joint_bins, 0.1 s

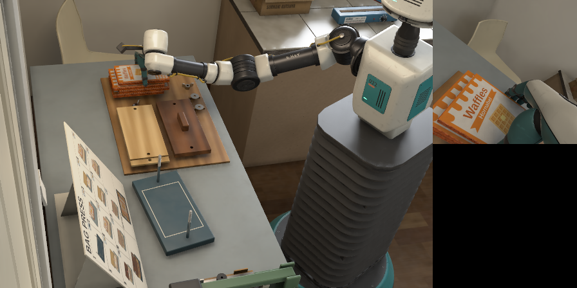R joints 59 37 52 -18 -105 80, 478 -655 76, -2 -3 -100, -41 -91 3, 95, tips 15 -9 124, 21 102 125, 4 101 126, -12 102 122, -27 98 106. Torso joints 242. Base. Camera 1463 653 1251, -55 -51 -67, -75 65 12

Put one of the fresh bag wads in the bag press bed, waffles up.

129 128 128 128 127 127 209 128 128 128 128 128 128 128 128 128 128 128 128 128 128 128 128 128 128 128
